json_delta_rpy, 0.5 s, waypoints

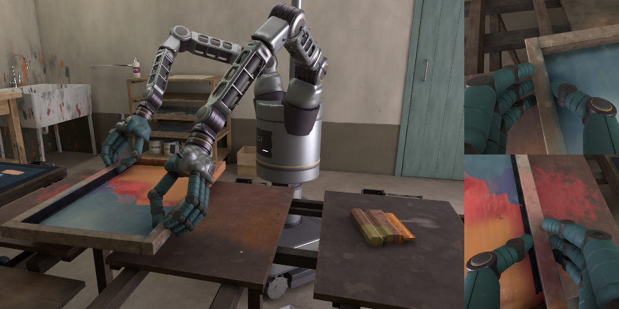R 930 26 81, 61 34 -71, 56 -82 9, 29, tips 0 -30 232, 37 13 231, 0 27 235, -37 30 236. L 918 646 83, 59 40 -71, 57 -82 1, 29, tips 0 30 232, 37 -26 235, 0 -27 235, -37 -21 234. Camera 1211 1551 548, -46 -84 -28, -87 49 -1

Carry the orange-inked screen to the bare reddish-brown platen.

{"right": {"position": {"x": -132.6, "y": 139.1, "z": -0.9}, "rotation": {"roll": 0.9, "pitch": 0.4, "yaw": 0.0}, "grip": 0.07, "thumb": {"thumb_x": 0.0, "thumb_y": 20.6, "thumb_z": -7.7}, "index": {"index_x": 0.0, "index_y": 0.1, "index_z": 0.2}, "middle": {"middle_x": 0.0, "middle_y": -14.3, "middle_z": -5.0}, "ring": {"ring_x": 0.0, "ring_y": -16.4, "ring_z": -5.3}}, "left": {"position": {"x": -135.7, "y": 139.0, "z": 0.3}, "rotation": {"roll": -0.8, "pitch": 0.4, "yaw": -0.7}, "grip": 0.07, "thumb": {"thumb_x": 0.0, "thumb_y": -22.4, "thumb_z": -8.8}, "index": {"index_x": 0.0, "index_y": 13.6, "index_z": -4.3}, "middle": {"middle_x": 0.0, "middle_y": 11.7, "middle_z": -3.8}, "ring": {"ring_x": 0.0, "ring_y": 8.0, "ring_z": -3.0}}}
